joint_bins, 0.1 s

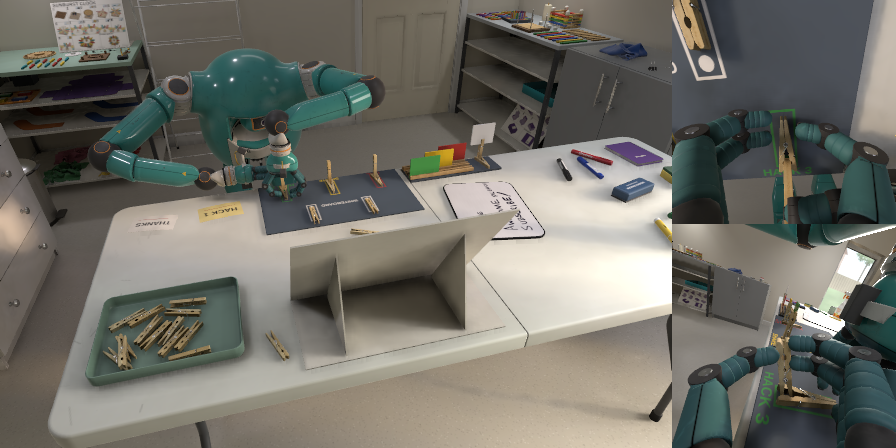R joints 86 64 -75 122 25 16 107, 409 65 808, 0 100 0, 93 1 37, 8, tips 0 -13 129, 12 12 130, -12 12 130. L joints 123 53 -82 106 -85 84 -17, 490 59 755, 1 0 -100, -12 -99 0, 22, tips 0 20 129, 12 -19 131, -12 -19 130. Torso joints 281. Base. Camera 1665 -26 1451, -81 16 -57, 22 98 -3

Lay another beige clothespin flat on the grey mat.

129 128 127 126 130 130 131 0 128 128 128 128 128 128 128 128 128 131 128 130 123 131 132 124 46 128 128 128 128 128 128 128 128 128 128 128 128 128
